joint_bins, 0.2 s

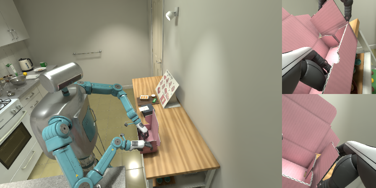R joints 27 40 -51 120 -16 -66 81, 512 -177 85, 49 13 -86, 86 -21 46, 58, tips 15 11 124, 21 84 125, 4 84 125. L joints 77 20 -104 84 41 -29 48, 518 -24 15, 7 -13 -99, -70 70 -15, 0, tips 14 -47 117, 24 -51 126, 4 -44 122. Torso joints 361. Base. Camera 454 -798 911, 7 85 -52, 99 -12 -6

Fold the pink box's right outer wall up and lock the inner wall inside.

136 135 122 128 140 144 110 158 128 128 129 128 128 128 128 128 128 128 128 128 128 128 128 128 0 128 128 128 128 128 128 128 128 128 128 128 128 128
